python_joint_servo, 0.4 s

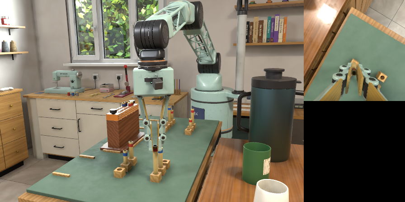R joints -35 63 43 0 73 -23, 904 608 147, 0 0 -100, 84 -54 0, 14. Torso joints 175. Base. Camera 1356 1271 453, -54 -81 -20, -83 56 -3
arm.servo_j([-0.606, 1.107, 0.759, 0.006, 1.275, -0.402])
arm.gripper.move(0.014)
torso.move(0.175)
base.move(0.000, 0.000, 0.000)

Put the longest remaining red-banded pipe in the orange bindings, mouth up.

arm.servo_j([-0.606, 1.092, 0.725, 0.006, 1.324, -0.401])
arm.gripper.move(0.008)
